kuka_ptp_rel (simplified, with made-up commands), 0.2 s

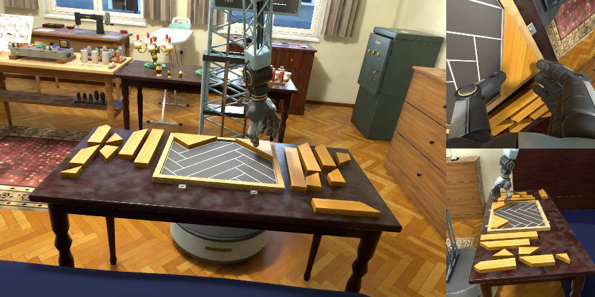R joints 0 76 9 122 -28 -7 -111, 400 128 78, -23 20 -95, -75 59 30, 59, tips 0 -42 176, 30 39 178, 0 40 178, -30 40 178. Torso joints 830. Camera 1653 -27 612, -90 0 -43, -4 100 8

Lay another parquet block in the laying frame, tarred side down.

PTP_REL {A1 -7.14, A2 -1.64, A3 -0.86, A4 -0.54, A5 -1.61, A6 1.76, A7 -1.11}
GRIP(60.1)
